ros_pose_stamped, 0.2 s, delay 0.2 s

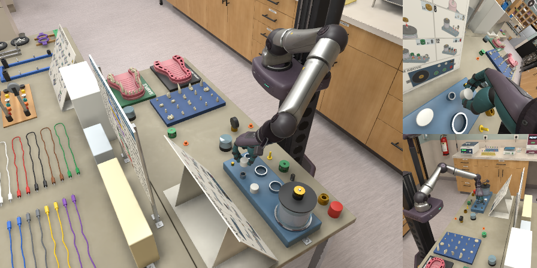R 422 411 99, 0 -1 -100, 57 -82 0, 22, tips 16 27 124, 24 64 125, 6 63 126, -10 43 56, -22 42 51. Base. Camera 792 1080 923, -23 -70 -67, -94 35 -5
pose: {position: {x: 0.4218, y: 0.4113, z: 0.0987}, orientation: {x: 0.954, y: 0.300, z: -0.003, w: 0.003}}
gripper: {position: 0.0221}
thumb: {thumb_x: 0.0155, thumb_y: 0.0265, thumb_z: 0.1242}
index: {index_x: 0.0237, index_y: 0.0644, index_z: 0.1252}
middle: {middle_x: 0.0063, middle_y: 0.0630, middle_z: 0.1257}
ring: {ring_x: -0.0100, ring_y: 0.0433, ring_z: 0.0557}
little: {little_x: -0.0218, little_y: 0.0419, little_z: 0.0511}
base: {forward: 0.0000, left: 0.0000, turn_left: 0.000}

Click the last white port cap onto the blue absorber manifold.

pose: {position: {x: 0.4375, y: 0.4370, z: 0.0838}, orientation: {x: 0.941, y: 0.338, z: -0.003, w: -0.001}}
gripper: {position: 0.0072}
thumb: {thumb_x: 0.0166, thumb_y: 0.0432, thumb_z: 0.1197}
index: {index_x: 0.0220, index_y: 0.0554, index_z: 0.1226}
middle: {middle_x: 0.0060, middle_y: 0.0550, middle_z: 0.1224}
ring: {ring_x: -0.0103, ring_y: 0.0428, ring_z: 0.0559}
little: {little_x: -0.0213, little_y: 0.0415, little_z: 0.0513}
base: {forward: 0.0000, left: -0.0001, turn_left: 0.000}
